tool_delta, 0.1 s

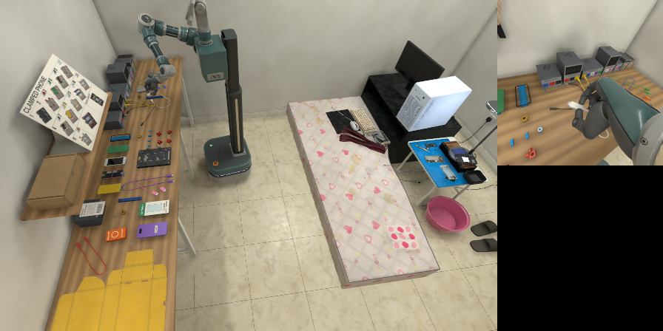R -631 1083 1381, -30 91 -30, -79 -5 61, 2, tips 18 34 106, 19 58 108, 6 45 63, -10 43 55, -22 42 50. Base. Camera 1305, -1 80 60, 100 1 0

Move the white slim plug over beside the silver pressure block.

R531489491505508490498t500508496i501491495m500500500r500500500l501499501 B500500500
